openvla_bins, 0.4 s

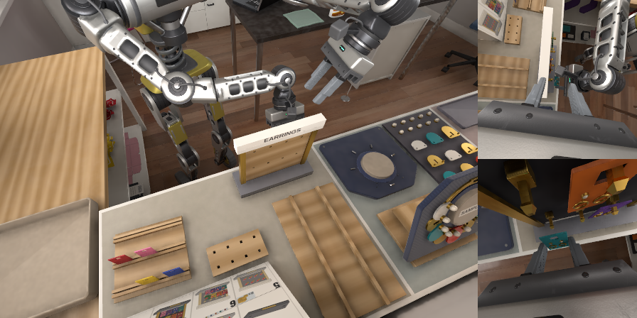R 159 -59 740, 17 83 53, -94 30 -16, 41. L 186 -166 542, -46 57 68, -21 -81 55, 45. Base. Camera 1491, -3 -55 -83

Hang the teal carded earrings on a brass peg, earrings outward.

131 133 125 126 129 128 92 128 128 128 128 128 128 103 128 128 128
